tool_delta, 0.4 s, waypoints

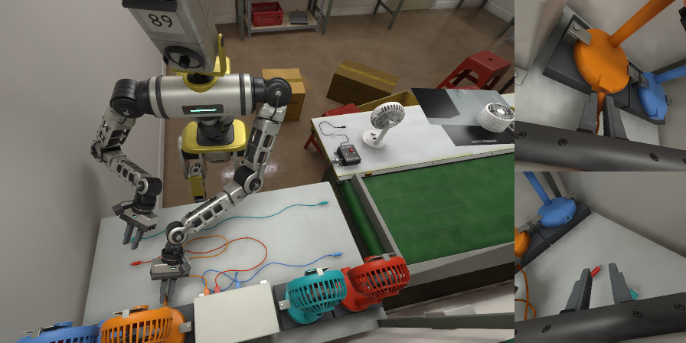R -408 798 232, -35 61 -71, -90 0 44, 27. L -267 834 72, -16 57 -81, -86 -48 -17, 10. Base. Camera 885, 2 83 55, 100 -2 0

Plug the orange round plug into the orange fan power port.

R500500501 L512493514502502500490 B500500500
